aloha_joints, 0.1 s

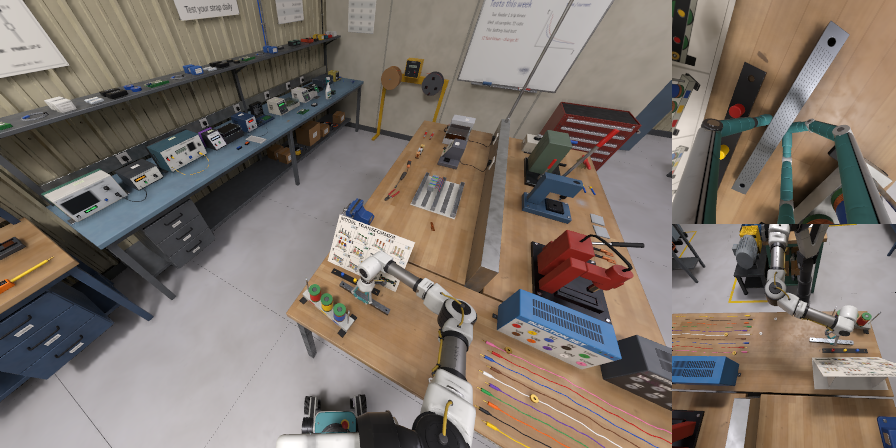R joints 69 37 -85 77 -105 79 75, 572 -156 17, 0 0 -100, -82 57 0, 18, tips 0 -26 199, 5 9 195, -5 9 195. Torso joints 492. Base. Camera 58 -9 1137, 68 -1 -73, -2 -100 0
[1.204, 0.638, -1.476, 1.336, -1.834, 1.381, 1.312, 0.10, 0.000, -0.026, 0.199, 0.005, 0.009, 0.195, -0.005, 0.009, 0.195, 0.492, 0.000, 0.000, 0.000]

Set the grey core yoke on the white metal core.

[1.207, 0.640, -1.474, 1.339, -1.833, 1.384, 1.312, 0.15, 0.000, 0.014, 0.183, -0.003, -0.021, 0.185, 0.005, -0.022, 0.184, 0.492, 0.000, 0.000, 0.000]
